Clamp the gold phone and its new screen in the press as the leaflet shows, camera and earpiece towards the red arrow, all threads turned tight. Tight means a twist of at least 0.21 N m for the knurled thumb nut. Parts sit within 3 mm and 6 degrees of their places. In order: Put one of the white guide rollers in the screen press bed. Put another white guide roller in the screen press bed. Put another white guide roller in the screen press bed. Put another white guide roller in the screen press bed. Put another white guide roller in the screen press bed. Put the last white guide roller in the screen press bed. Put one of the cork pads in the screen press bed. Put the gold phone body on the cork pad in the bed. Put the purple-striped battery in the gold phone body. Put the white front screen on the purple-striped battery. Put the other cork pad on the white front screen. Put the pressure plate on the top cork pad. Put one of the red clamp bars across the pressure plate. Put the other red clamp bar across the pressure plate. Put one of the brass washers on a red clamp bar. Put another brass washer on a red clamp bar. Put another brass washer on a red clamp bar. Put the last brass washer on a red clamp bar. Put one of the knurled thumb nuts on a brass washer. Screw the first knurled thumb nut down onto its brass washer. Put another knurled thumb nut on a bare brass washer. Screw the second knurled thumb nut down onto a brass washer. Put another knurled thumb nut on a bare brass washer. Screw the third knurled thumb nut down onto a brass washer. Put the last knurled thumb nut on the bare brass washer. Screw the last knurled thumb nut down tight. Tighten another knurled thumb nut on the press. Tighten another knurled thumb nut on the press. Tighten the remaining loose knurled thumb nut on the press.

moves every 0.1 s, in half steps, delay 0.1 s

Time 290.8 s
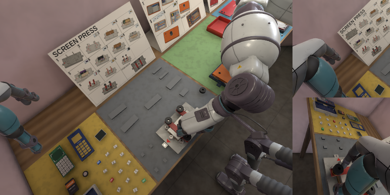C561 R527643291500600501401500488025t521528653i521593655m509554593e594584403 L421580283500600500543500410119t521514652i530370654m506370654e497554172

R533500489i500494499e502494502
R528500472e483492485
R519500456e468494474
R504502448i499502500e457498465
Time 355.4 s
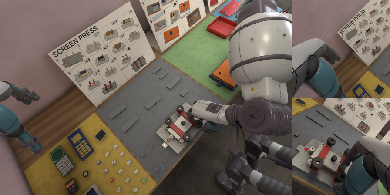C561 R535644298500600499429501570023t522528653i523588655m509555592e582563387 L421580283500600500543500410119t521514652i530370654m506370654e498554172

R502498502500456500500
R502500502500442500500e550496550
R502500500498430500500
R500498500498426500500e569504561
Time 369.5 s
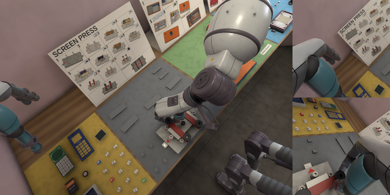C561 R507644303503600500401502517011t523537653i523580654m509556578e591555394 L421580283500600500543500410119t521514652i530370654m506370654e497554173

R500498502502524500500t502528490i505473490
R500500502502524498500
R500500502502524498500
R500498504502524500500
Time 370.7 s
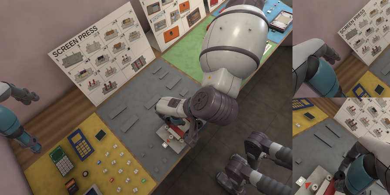C561 R507644303502600499423503563011t521536653i525579654m509556578e581557384 L421580283500600500543500410119t521514652i530370654m506370654e498554172

R500498502502524500500e482562499
R500498502502524500500t505529490e482560497
R502500504502524498500
R502500502502522498500
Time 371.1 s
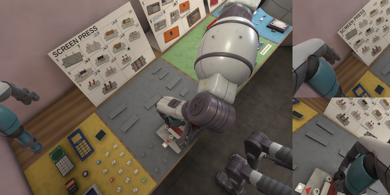C561 R507644303502600498435503576011t521536653i525579654m509556578e577570384 L421580283500600500543500410119t521514652i530370654m506370654e497554172

R500498502502514500500
R500498502500506500500
hold
hold
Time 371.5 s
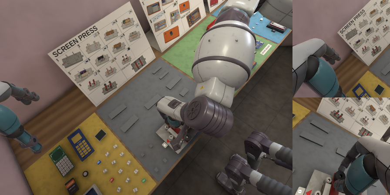C561 R507644303502600498442502581011t521536653i525579654m509556578e575571382 L421580283500600500543500410119t521514652i530370654m506370654e497554173

R500500500500500500500
hold
hold
Rt507529490i503475491
R500500500500500500500
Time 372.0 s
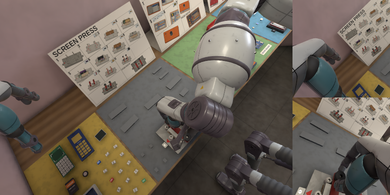C561 R507644303501600498442502581011t521536653i525579654m509556578e575572382 L421580283500600500543500410119t521514652i530370654m506370654e497554173

hold
hold
hold
Ri503476491
Rt503514497i501488497
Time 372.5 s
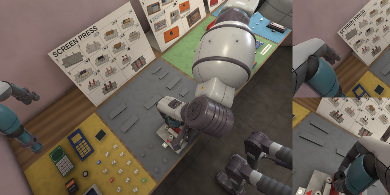C561 R507644303501600498442502582011t522536653i524579654m509556578e575572382 L421580283500600500543500410119t521514652i530370654m506370654e497554172

Rt500499500i501500500
Ri500501500
hold
Rt501500500i500501500
Rt500499500i500501500
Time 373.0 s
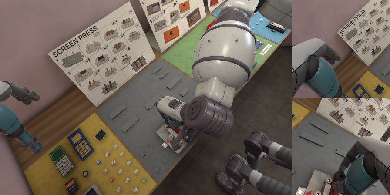C561 R507644303501600498442502581015t521533653i524581655m509556578e575572382 L421580283500600500543500410119t521514652i530370654m506370654e497554172

Rt500495500i499505500m500500502
Rt500493500i498507500m500499507
Rt500495500
Rt500498500i499502500m500500507
Rt500501500m500500507
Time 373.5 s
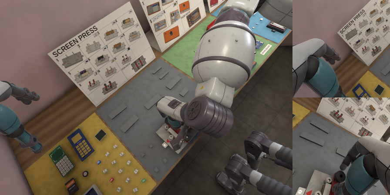C561 R507644303501600498442502581024t521527653i523588655m509555585e575572382 L421580283500600500543500410119t521514652i530370654m506370654e497554172

Rm500499506
R500500502500494498500m500499505
R500498502500484498500
R500498502500466500500
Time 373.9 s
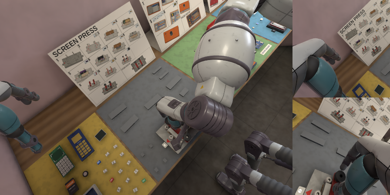C561 R507644303502600498440503580023t521528653i522588655m509554592e575572382 L421580283500600500543500410119t521514652i530370654m506370654e497554172

R502500500500448502500e535492541
R500500502498434502500
R500498500498424502500e555504560
R500498500498420502500
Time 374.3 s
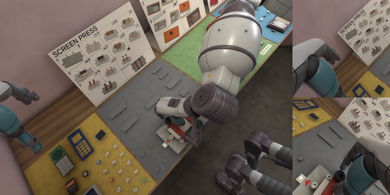C561 R507644303503600500410502544023t521528653i522588655m509554593e584571392 L421580283500600500543500410119t521514652i530370654m506370654e497554172

R500498500496418502500e561512559
R500498500496418502500
R500498502496420502500
R500500500496424502500e541518535
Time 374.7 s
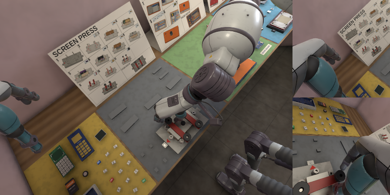C561 R507644303502600502400502493023t521528653i522588655m509554593e593572400 L421580283500600500543500410119t521514652i530370654m506370654e497554172

R498498500494432502500
R498498500496448502500
R498498500496466500500
R498500500498482500500
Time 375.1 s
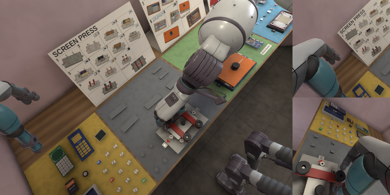C561 R507643303500600501414501450023t521528653i522588655m509554593e599576406 L421580283500600500543500410119t521514652i530370654m506370654e497554172

hold
R500500500
hold
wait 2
R500502500500498498500t500501500
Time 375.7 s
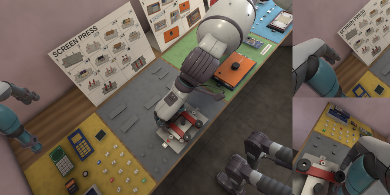C561 R506643303500600500415500447023t521528653i522588655m509554593e600577407 L421580283500600500543500410119t521514652i530370654m506370654e497554172

Rt500504500i500497500
Rt500508500i501493500
R500500500t500510500i501490500
Rt500510500i501489500
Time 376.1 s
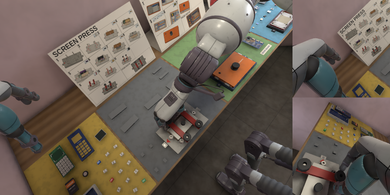C561 R506644303501600500415501447015t521534653i523583655m509554593e600577406 L421580283500600500543500410119t521514652i530370654m506370654e497554172

Rt500504499i500495499
Rt501515495i502485495m500500497
R500502500t503525490i505475490m500499496
Rt503527490i505474490
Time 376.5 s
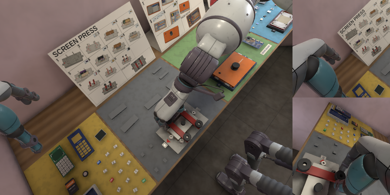C561 R506644303501600500415501447011t521537653i523580655m509554591e600577406 L421580283500600500543500410119t521514652i530370654m506370654e497554172

Rt503529490i504472490m500500496
Rm500500496
Rm500500496
Rm500500496
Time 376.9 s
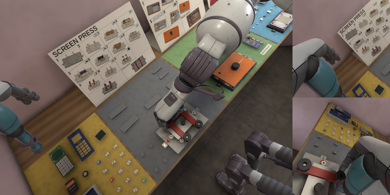C561 R506644303501600500415501447010t521537653i523580654m509554586e599577406 L421580283500600500543500410119t521514652i530370654m506370654e497554172

hold
R500500500500510498500i505472490m500500496e498486496
R500500500500526498500
R500498500500532500500t504528490m500501497
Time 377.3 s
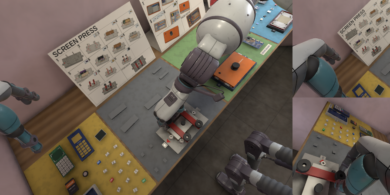C561 R506644303502600500411501454010t520537653i524580654m509554581e599575406 L421580283500600500543500410119t521514652i530370654m506370654e498554172

R500498500500530500500
R500500502502526500500
R500500502502524500500
R500498500502524500500
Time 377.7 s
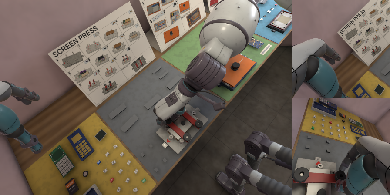C561 R507644303501600500404501472010t519537653i524580655m509555579e598574405 L421580283500600500543500410119t521514652i530370654m506370654e498554172

R500498500500524500500t507528490m500501499e489486489
R500500502500524500500
R500498502502524500500
R500498500502524500500
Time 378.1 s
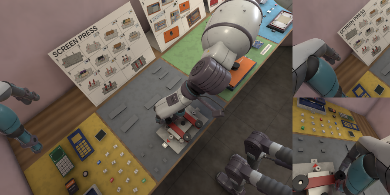C561 R507644303501600499401501489011t521537653i524580655m509556578e596573403 L421580283500600500543500410119t521514652i530370654m506370654e497554172

R500500500502524500500
R500500500500524500500
R500498500500524500500
R500500502502526500500
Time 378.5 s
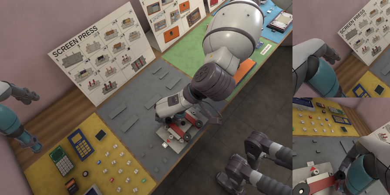C561 R507644303501600499400501507011t520537653i524580655m509556578e593573401 L421580283500600500543500410119t521514652i530370654m506370654e497554173

R500500502502526500500e480488479
R500498500502524498500
R500498500500524498500
R500500502500520500500
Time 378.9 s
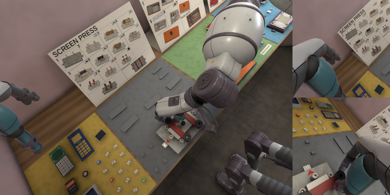C561 R507644303501600499403501524011t520537653i524580655m509556578e589571397 L421580283500600500543500410119t521514652i530370654m506370654e498554172

R502500502502514500500
R502498502502510500500t507529490
R500500500502508500500
R500500502500508500500
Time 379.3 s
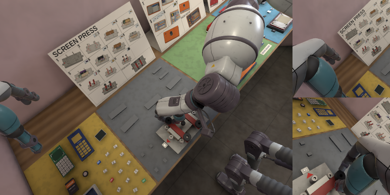C561 R507644303501600499405501531011t521537653i524580655m509556578e588571396 L421580283500600500543500410119t521514652i530370654m506370654e498554172

R500498502500508498500
R500500502500514498500
R500500500500520500500e487488485
R502498500502524500500
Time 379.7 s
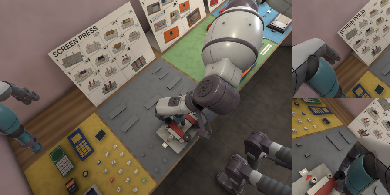C561 R507644303501600499408501539011t521537653i524580655m509556578e586571395 L421580283500600500543500410119t521514652i530370654m506370654e498554172

R500498502502524500500
R500500502500524500500
R500500502500524500500
R500498502502524498500
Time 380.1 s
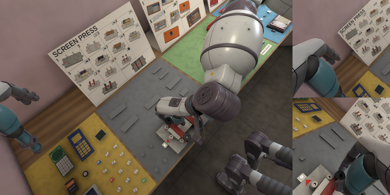C561 R507644303500600499416501554011t521537653i524579655m509556578e583570391 L421580283500600500543500410119t521514652i530370654m506370654e497554173

R500498502502526498500t508529490i504473490
R500500500500522500500
R500500502500514500500
R500498502502510500500e492516495
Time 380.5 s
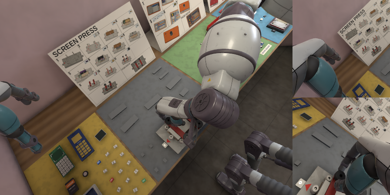C561 R507644303500600499425501567011t521537653i526579655m509556578e580571387 L421580283500600500543500410119t521514652i530370654m506370654e497554173

R500500500502510500500
R500500500500510498500
R500498502500508498500
R500500502500508500500
